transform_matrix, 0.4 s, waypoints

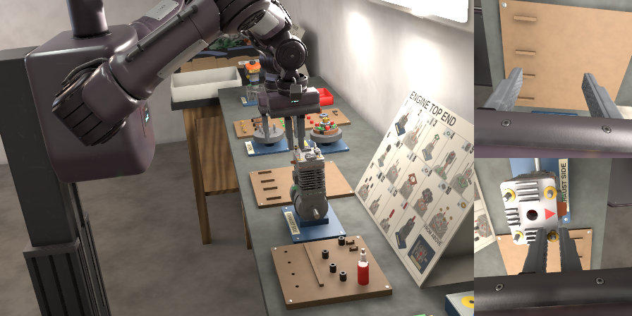R 455 28 187, 0 0 -100, -100 -2 0, 13. L 453 254 129, 0 0 -100, 100 1 0, 69. Base. Camera 278 -1108 630, 3 93 -38, 99 -8 -11
right matrix: 0.019 -1.000 0.000 0.455 -1.000 -0.019 -0.001 0.028 0.001 0.000 -1.000 0.187; gripper: 0.013
left matrix: -0.012 1.000 0.002 0.453 1.000 0.012 -0.002 0.254 -0.002 0.002 -1.000 0.129; gripper: 0.069
base: 0.000 0.000 0.000

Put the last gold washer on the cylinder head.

right matrix: 0.019 -1.000 0.000 0.455 -1.000 -0.019 -0.002 0.028 0.002 0.000 -1.000 0.186; gripper: 0.028
left matrix: -0.010 1.000 0.002 0.454 1.000 0.010 -0.001 0.254 -0.001 0.002 -1.000 0.129
